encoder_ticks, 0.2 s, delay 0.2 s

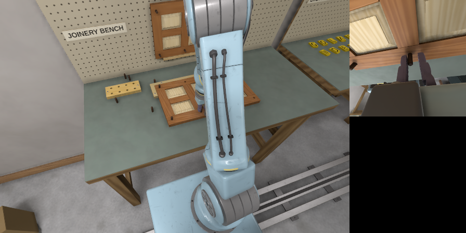R joints -4 28 -23 129 17 31 -48, 430 -100 41, 0 0 -100, 0 -100 0, 20. Torso joints 505. Base. Camera 10 162 634, 56 -19 -80, -31 -95 0
2007,2370,1785,3518,2240,2400,1507,20,505,0,0,2048

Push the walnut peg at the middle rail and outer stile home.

1986,2344,1761,3510,2202,2440,1523,20,505,0,0,2048
